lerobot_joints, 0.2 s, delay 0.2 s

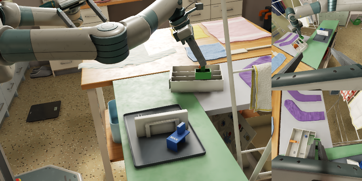R joints 87 34 -82 74 -117 85 66, 827 -311 141, 38 -19 -90, -45 -89 0, 11. L joints 67 26 -42 141 -109 89 28, 473 -22 289, 35 -70 -62, -92 -37 -10, 128. Torso joints 679. Camera 281 -1240 627, 24 84 -48, 94 -33 -11
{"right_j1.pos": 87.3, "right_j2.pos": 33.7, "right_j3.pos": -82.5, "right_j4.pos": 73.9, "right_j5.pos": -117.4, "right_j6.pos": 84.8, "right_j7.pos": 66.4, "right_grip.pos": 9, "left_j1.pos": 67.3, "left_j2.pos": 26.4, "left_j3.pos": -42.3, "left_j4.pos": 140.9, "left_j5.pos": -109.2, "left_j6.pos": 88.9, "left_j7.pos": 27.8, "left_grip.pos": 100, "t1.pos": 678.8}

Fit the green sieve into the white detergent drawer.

{"right_j1.pos": 87.1, "right_j2.pos": 27.0, "right_j3.pos": -82.8, "right_j4.pos": 62.6, "right_j5.pos": -118.9, "right_j6.pos": 82.3, "right_j7.pos": 64.6, "right_grip.pos": 0, "left_j1.pos": 67.3, "left_j2.pos": 26.4, "left_j3.pos": -42.3, "left_j4.pos": 140.9, "left_j5.pos": -109.2, "left_j6.pos": 88.9, "left_j7.pos": 27.9, "left_grip.pos": 100, "t1.pos": 678.8}
